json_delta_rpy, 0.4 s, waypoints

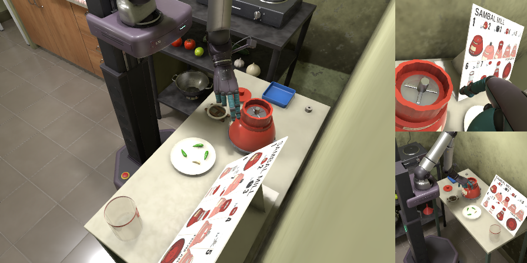R 423 29 149, 19 2 -98, 67 -73 11, 96, tips 15 -13 123, 24 102 126, 6 107 125, -10 40 66, -22 39 60. Base. Camera 738 -569 803, -40 51 -77, 79 62 0

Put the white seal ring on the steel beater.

{"arm": {"position": {"x": -98.2, "y": 60.7, "z": -91.7}, "rotation": {"roll": -1.1, "pitch": 10.6, "yaw": -4.0}, "thumb": {"thumb_x": -0.2, "thumb_y": -0.1, "thumb_z": -0.1}, "index": {"index_x": 0.3, "index_y": 3.9, "index_z": -2.0}, "middle": {"middle_x": 0.0, "middle_y": -0.8, "middle_z": 0.0}, "ring": {"ring_x": -0.1, "ring_y": 0.8, "ring_z": 0.1}, "little": {"little_x": 0.2, "little_y": -0.2, "little_z": 0.2}}, "base": {"forward": 0.0, "left": 0.1, "turn_left": 0.0}}
